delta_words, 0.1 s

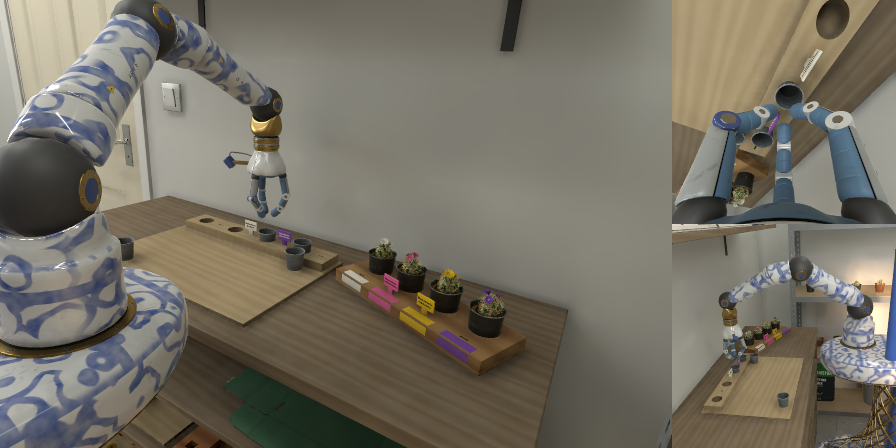R -151 327 1006, 1 100 -2, 56 1 83, 18, tips 0 -17 146, 15 8 146, -15 8 146. Base. Camera 435, 2 33 94, 100 -5 0

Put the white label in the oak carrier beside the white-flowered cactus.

R left 32 down 6 away 31 tipaway 1 ccw 1t500500500i500500500m499500500 B500500500
